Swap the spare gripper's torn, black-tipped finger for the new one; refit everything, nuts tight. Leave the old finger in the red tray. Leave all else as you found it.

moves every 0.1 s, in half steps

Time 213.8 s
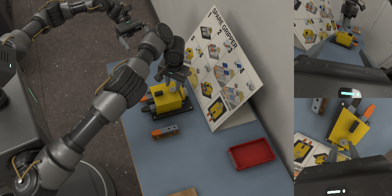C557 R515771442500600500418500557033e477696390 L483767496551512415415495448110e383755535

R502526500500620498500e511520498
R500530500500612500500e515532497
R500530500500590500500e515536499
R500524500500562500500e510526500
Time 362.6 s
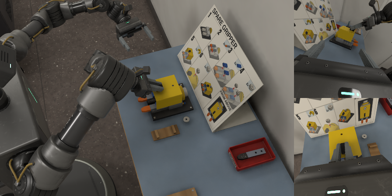C557 R503766438573564522528500404013e470678385 L483767496551512415415495448110e383755535

hold
R500500498
R500502498
R500506498
R500508498
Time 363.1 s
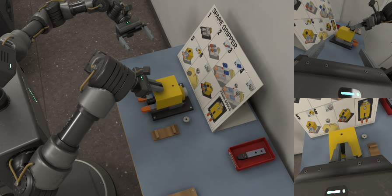C557 R504766438573564522528500404013e470678385 L483767496551512415415495448110e383755535

R500510500
R498510500
R498510500
R500510498
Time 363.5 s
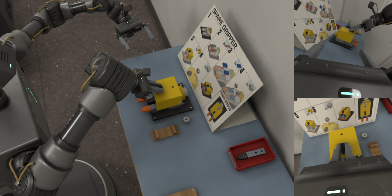C557 R503768438573564522528500404013e470680386 L483767496551512415415495448110e383755535

R500510498
R500512500
R498512500
R500510500
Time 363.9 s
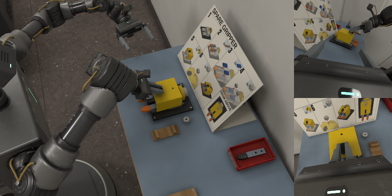C557 R504771438573564522528500404013e471681387 L483767496551512415415495448110e383755535

R500510500
R500510500e496504507
R500510500
R500510500
